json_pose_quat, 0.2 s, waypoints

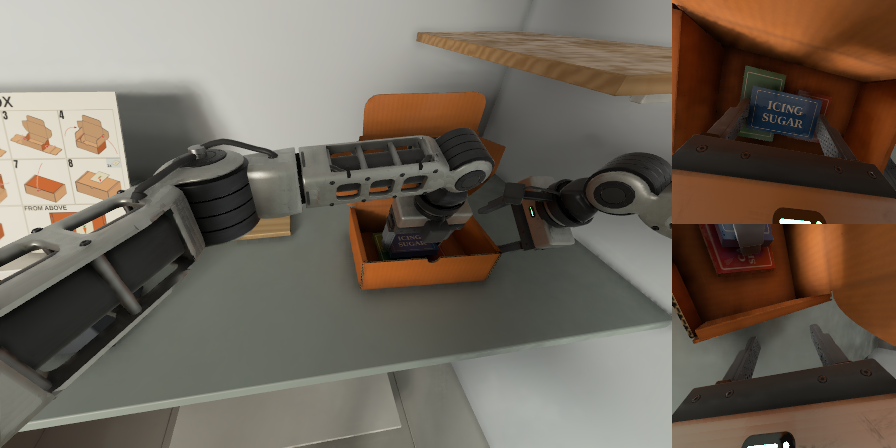R 535 -256 52, 51 28 -82, 81 16 56, 70. L 498 -100 42, 30 6 -95, 20 -98 0, 89. Base. Head 6 40. Camera 125 8 388, 76 7 -64, 10 -100 0
{"right": {"position": [0.535, -0.256, 0.052], "rotation": [0.121, 0.585, 0.752, 0.278], "gripper": 0.070}, "left": {"position": [0.498, -0.100, 0.042], "rotation": [0.016, -0.983, -0.098, -0.156], "gripper": 0.089}, "base": [0.000, 0.000, 0.000], "head": [0.098, 0.698]}

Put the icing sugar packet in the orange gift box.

{"left": {"position": [0.498, -0.100, 0.038], "gripper": 0.098}}
